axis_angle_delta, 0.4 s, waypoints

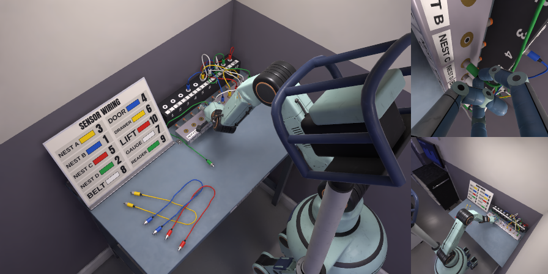R 611 -77 66, 70 -41 -58, 50 -30 82, 14, tips 0 28 102, 9 2 142, -8 2 142. Base. Camera -89 673 1240, 41 -43 -80, -72 -70 0

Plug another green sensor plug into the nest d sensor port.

position: 0.1 -0.1 0.6; rotation: 0.39 0.92 -0.03 0.2; gripper: 1.2; thumb: 0.0 0.0 -0.2; index: -1.5 -0.3 -0.9; middle: 1.4 -0.3 -0.8
base: 0.0 0.0 0.0
